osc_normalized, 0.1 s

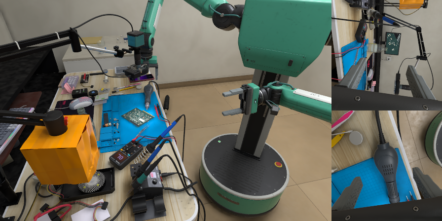R 279 -583 112, -5 -3 -100, -55 84 1, 90. L 438 -85 196, 72 -69 -9, 0 -14 99, 72. Camera 1113 81 626, -69 -45 -57, -54 84 0

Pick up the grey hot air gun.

[0.000, 0.000, 0.000, 0.000, 0.000, 0.000, -0.64, 0.000, 0.000, 0.000, 0.000, 0.000, 0.000, -0.31]
